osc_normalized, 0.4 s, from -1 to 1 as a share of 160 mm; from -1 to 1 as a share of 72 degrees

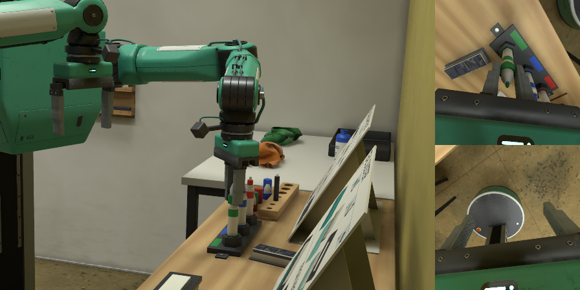R 458 -203 255, 0 0 -100, 0 -100 0, 110. L 678 0 115, 0 0 -100, -87 48 0, 23. Base. Camera 1360 -1026 453, -57 80 -19, 81 58 4

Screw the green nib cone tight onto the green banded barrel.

[0.000, 0.000, 0.000, 0.000, 0.000, 0.000, -1.00, 0.001, -0.002, -0.002, -0.001, 0.006, -0.702, 0.70, 0.000, 0.000, 0.000]
